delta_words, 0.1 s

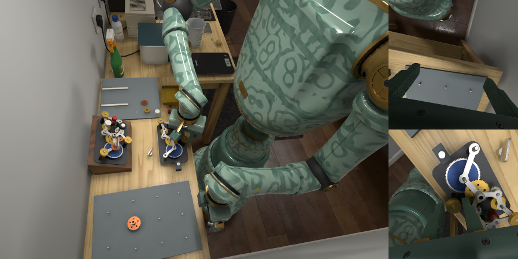R 44 655 386, 0 100 -1, -98 0 21, 31. L 120 639 148, 0 100 -1, 14 -1 -99, 110. Base. Camera 731, 10 84 54, 99 -12 0

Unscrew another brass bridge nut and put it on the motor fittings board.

R down 1 cw 31 L right 0 B500500500
